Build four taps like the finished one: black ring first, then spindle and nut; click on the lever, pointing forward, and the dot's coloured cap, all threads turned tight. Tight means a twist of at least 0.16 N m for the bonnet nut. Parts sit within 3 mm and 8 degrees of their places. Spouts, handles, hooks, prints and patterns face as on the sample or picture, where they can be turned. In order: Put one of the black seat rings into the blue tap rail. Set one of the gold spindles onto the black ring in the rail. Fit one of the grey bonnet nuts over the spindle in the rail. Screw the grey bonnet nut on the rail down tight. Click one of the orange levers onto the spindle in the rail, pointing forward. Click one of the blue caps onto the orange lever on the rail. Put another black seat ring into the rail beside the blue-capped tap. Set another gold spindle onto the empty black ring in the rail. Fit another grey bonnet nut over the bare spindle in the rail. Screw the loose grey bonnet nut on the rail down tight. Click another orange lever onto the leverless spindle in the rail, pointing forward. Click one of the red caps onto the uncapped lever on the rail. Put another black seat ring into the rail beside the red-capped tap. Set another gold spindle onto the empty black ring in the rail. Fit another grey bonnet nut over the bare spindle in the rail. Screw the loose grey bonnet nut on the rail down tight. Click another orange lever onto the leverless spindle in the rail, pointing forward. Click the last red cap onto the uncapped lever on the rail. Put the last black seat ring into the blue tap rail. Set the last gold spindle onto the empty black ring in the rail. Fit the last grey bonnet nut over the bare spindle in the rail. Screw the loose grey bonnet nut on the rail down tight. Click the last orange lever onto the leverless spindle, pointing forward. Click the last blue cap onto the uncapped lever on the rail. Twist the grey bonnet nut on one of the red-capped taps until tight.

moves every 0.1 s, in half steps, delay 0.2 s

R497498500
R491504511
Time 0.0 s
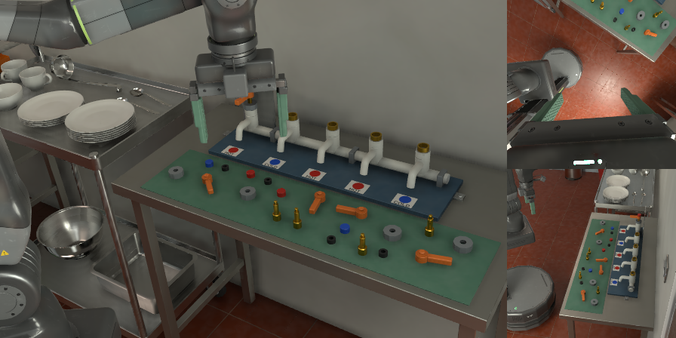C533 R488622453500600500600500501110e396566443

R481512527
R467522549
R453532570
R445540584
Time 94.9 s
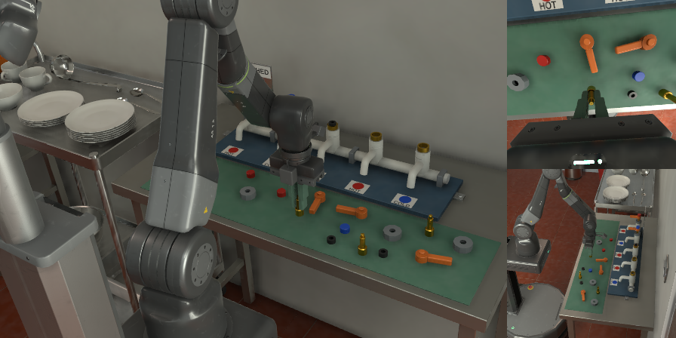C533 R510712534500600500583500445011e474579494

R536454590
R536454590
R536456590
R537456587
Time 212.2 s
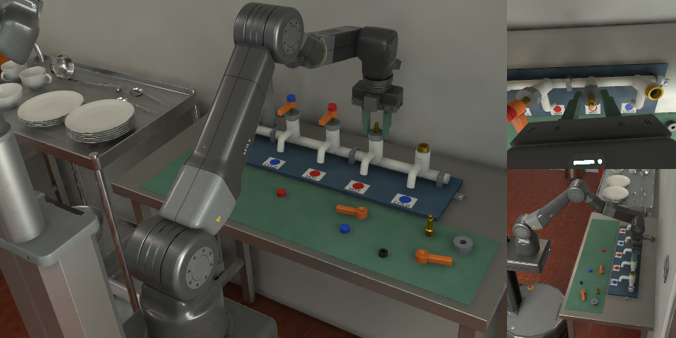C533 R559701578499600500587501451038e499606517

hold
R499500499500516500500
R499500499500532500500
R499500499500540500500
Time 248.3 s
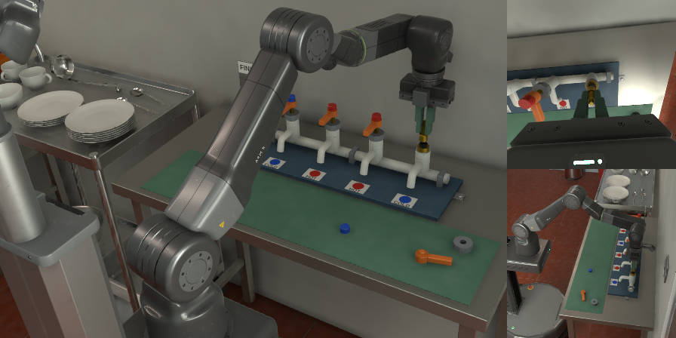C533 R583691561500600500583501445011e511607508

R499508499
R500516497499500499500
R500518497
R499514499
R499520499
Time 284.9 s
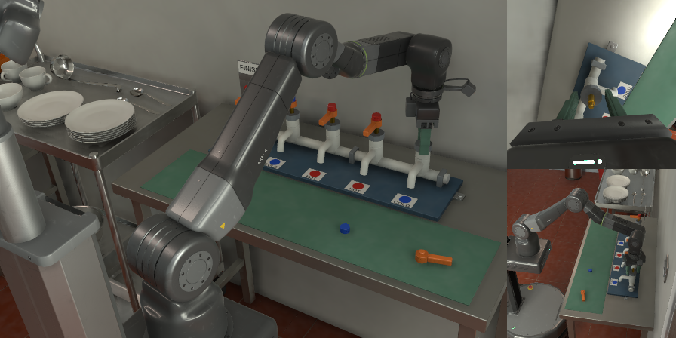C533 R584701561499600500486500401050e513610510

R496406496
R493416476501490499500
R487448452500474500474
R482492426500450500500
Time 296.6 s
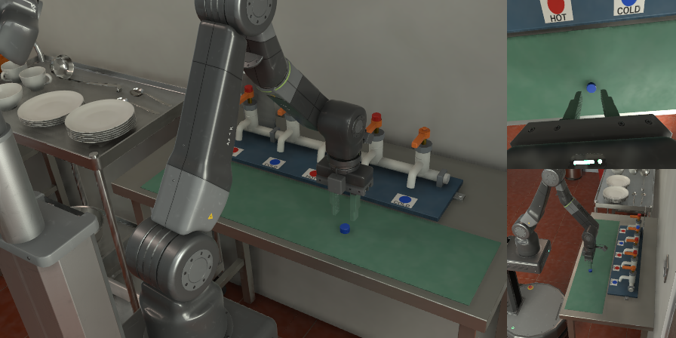C533 R533716519500600500583500445035e488581490

R499500499
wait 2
R499514499
R499530499
R499534499
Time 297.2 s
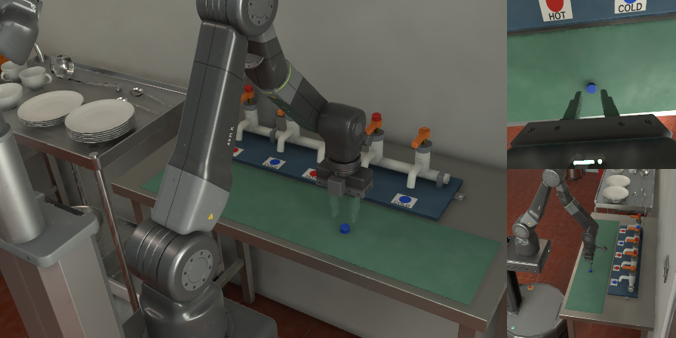C533 R533718519500600500583500444035e489582491

R499526499
R499518499
R499510499
R499504499
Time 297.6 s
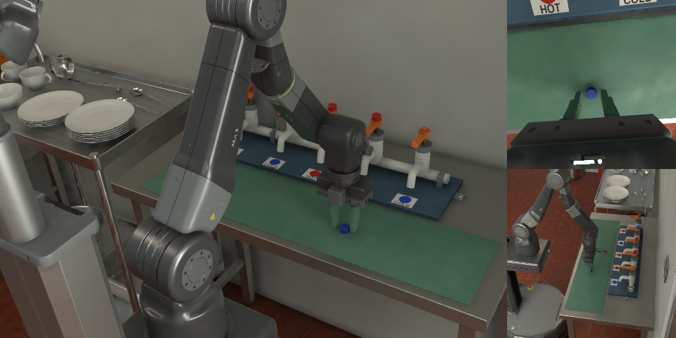C533 R533724519500600500583500444035e492585495

hold
hold
R499500499500500500475
hold
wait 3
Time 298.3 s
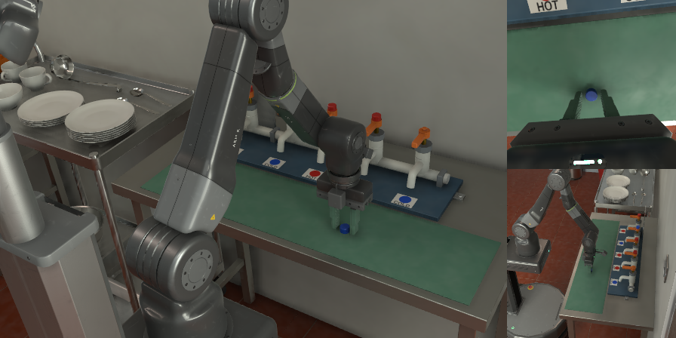C533 R533724519500600500583500444035e493586495

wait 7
R499500499
hold
hold
R504482501
R513462507
R528442520
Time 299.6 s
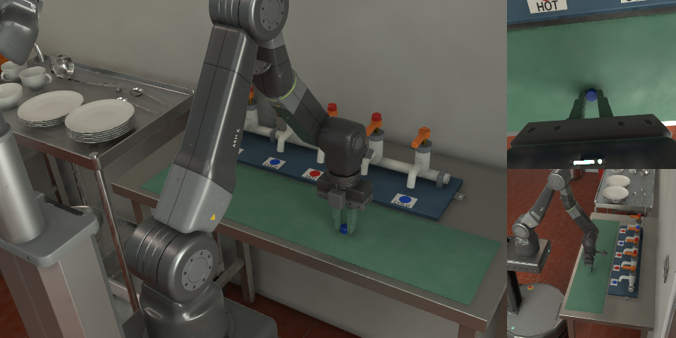C533 R533724519500600500583500444020e492585495

R543432536
R554426545
R559424546
R560424548
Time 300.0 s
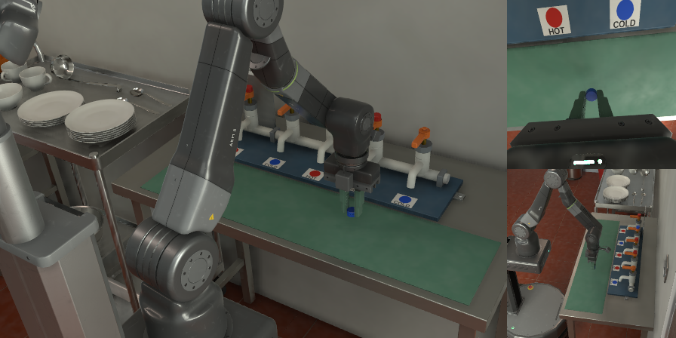C533 R540712525500600500583500444020e490583491

R561426549
R563430551
R567436552
R571446557
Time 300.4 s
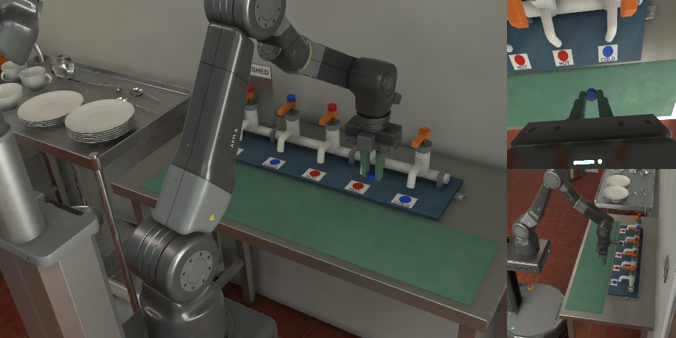C533 R553696536500600500583500444020e493584491

R574454559
R577466562
R578476561
R567488552
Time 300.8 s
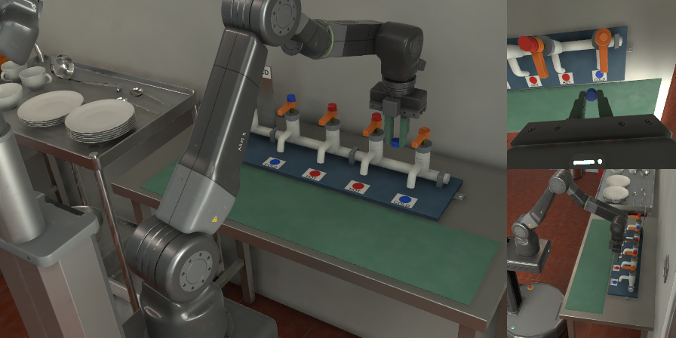C533 R569685548500600500583500444020e501592499

R552494542
R533500529
R519506517
R510508507
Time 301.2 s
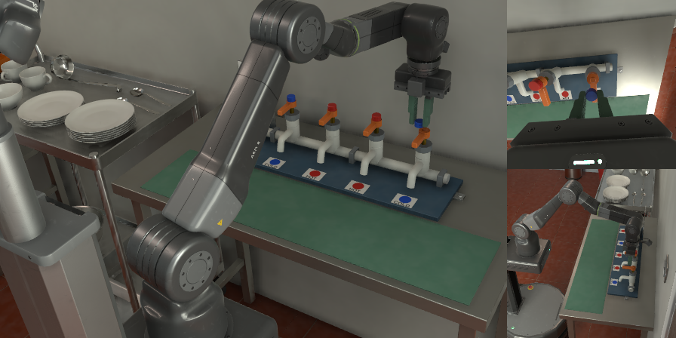C533 R582683559500600500583500444020e510604506

R501508501
hold
hold
hold
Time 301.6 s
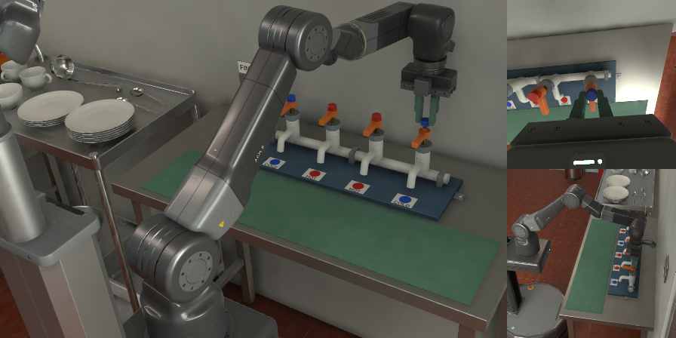C533 R584685561500600500583500444020e511606507

R497506500
R497512500
R497516500
R499514499
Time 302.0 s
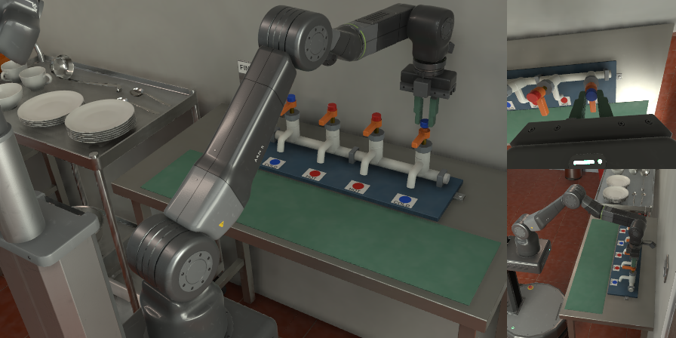C533 R584687561500600500583500444020e511606507

hold
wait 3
R499512499
R499524499
R497528500
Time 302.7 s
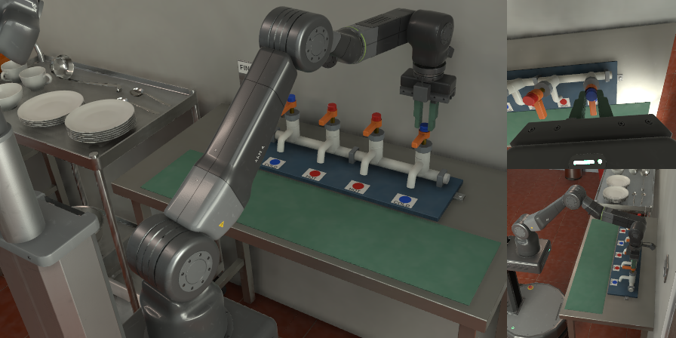C533 R584688561500600500583500444020e511606508

R497528500
R499514499
R499498499
R499494499
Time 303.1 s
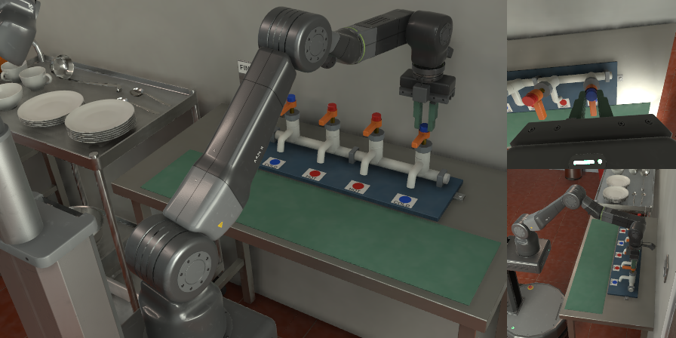C533 R584688561501600500583500444021e511607508

hold
hold
R499494499500500500512
hold
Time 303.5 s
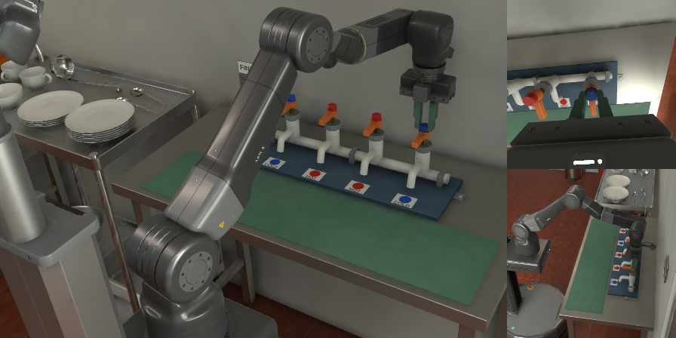C533 R584688561500600500583500444020e511607508

hold
hold
hold
hold
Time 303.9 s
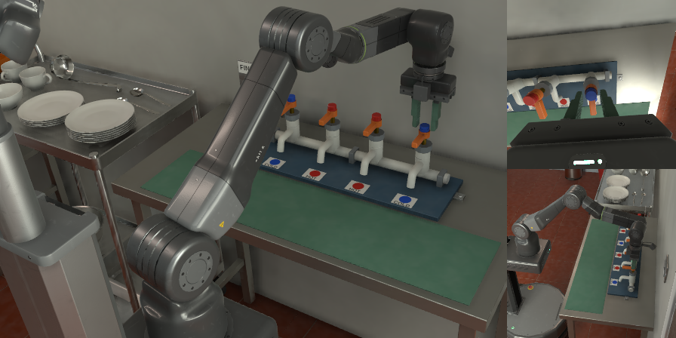C533 R584688561500600500583500444032e511606508

R497480497
R494456494
R483430480
R471418461501500499528
R457422438
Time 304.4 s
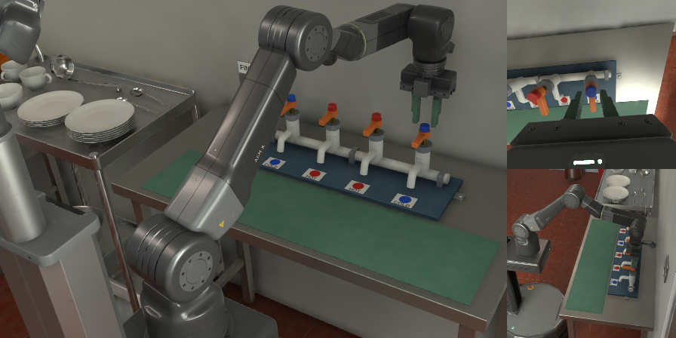C533 R583682560500600500583500444032e509603505

R449434427500500500500
R449446430
R457456441
R468470458
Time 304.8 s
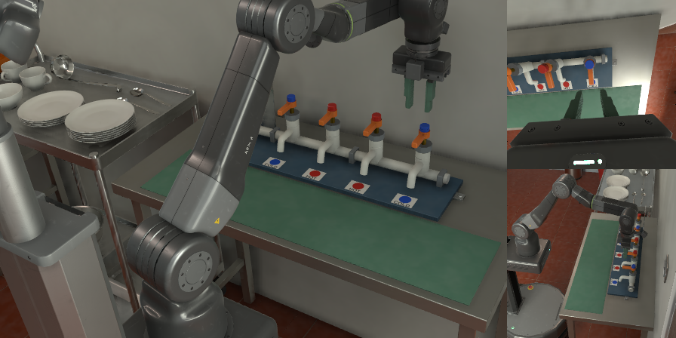C533 R573665545500600501583500444061e499588493

R479480473
R488486484
R492490489
hold
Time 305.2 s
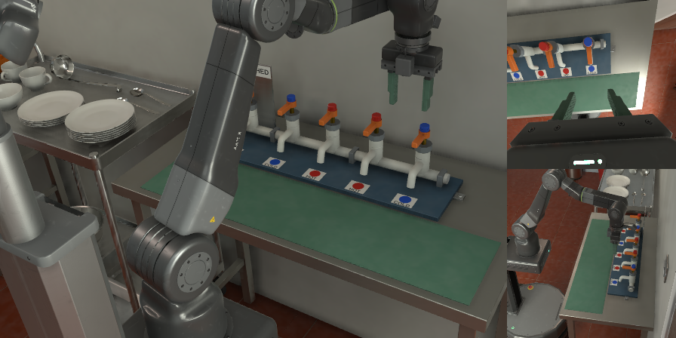C533 R569661539500600500583500444060e494582487

hold
hold
R487504515500502500492
R475510535500506500500
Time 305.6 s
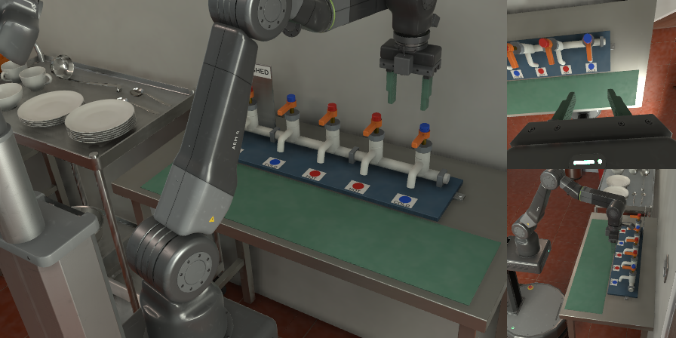C533 R568660538500600500583500444060e494582487

R462518559500510500500
R452524577500512500500
R446528588500514500500
R443530591500514500500
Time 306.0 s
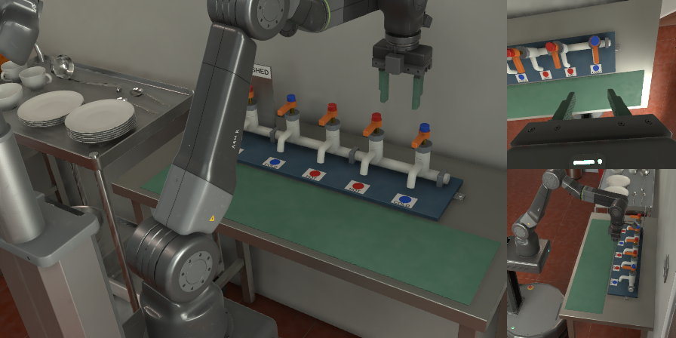C533 R563663547500600500580500440053e492584492

R443528591500514500500
R443528591501514499500
R444528592503514500500
R444530592501514501500
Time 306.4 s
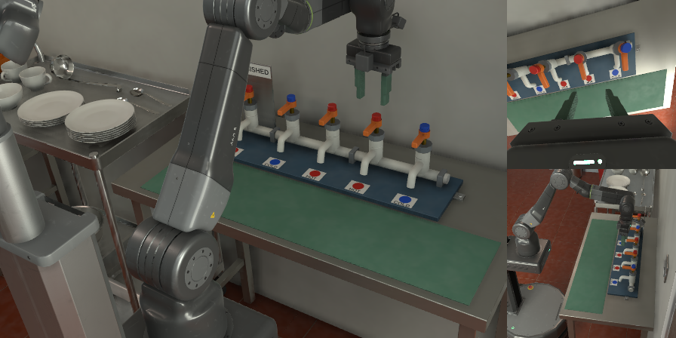C533 R549670569500600499572499431053e488589503

R445530589500516500500
R446532585500514500500
R458542566503510500500
R474556542503506500500
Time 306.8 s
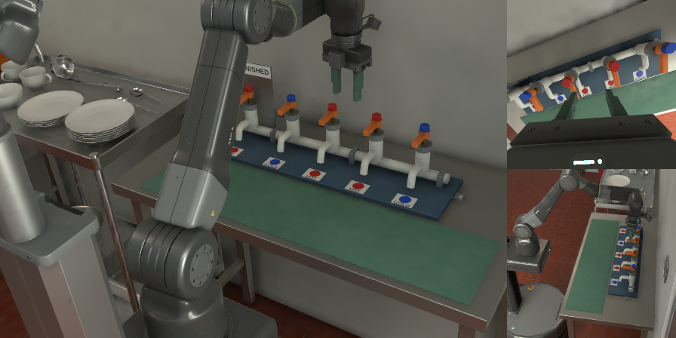C533 R539676586500600499565499424053e485597515

R487564518
R496568504
R499560499500500500500
R500550497
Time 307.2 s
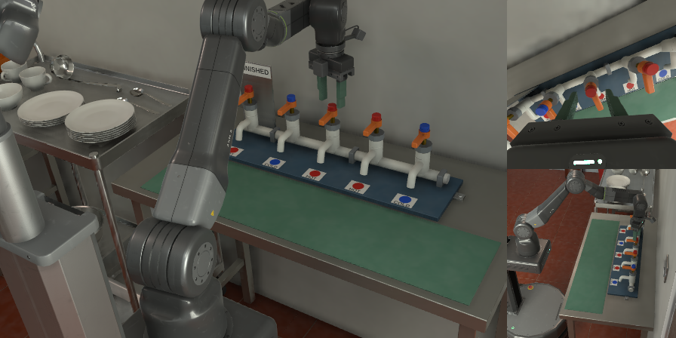C533 R534691595500600500562500422052e485602521

R500538497
R500528497
R500518497
R499510499
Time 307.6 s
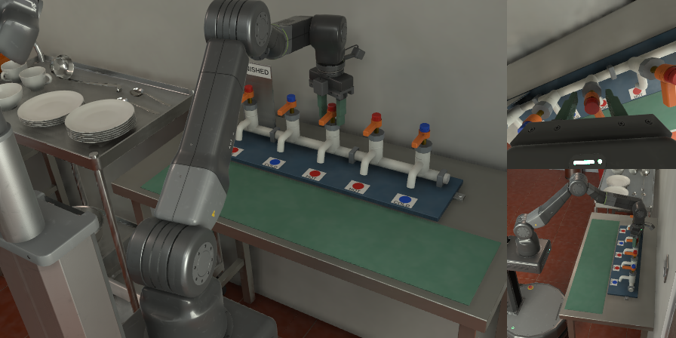C533 R534699594500600500562500422052e486605523

hold
hold
hold
R501498499
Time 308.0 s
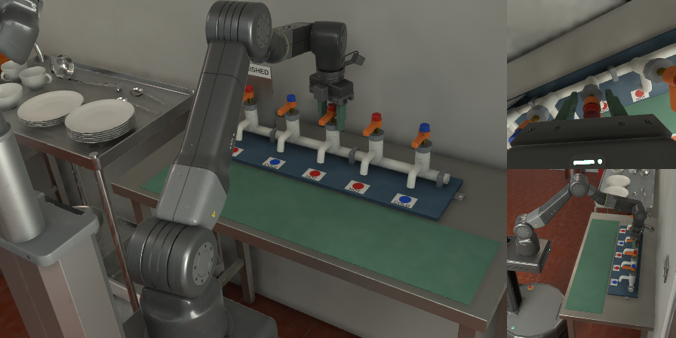C533 R533701595500600500562500422052e486606524

R501498499500500500481
hold
R500500497
hold
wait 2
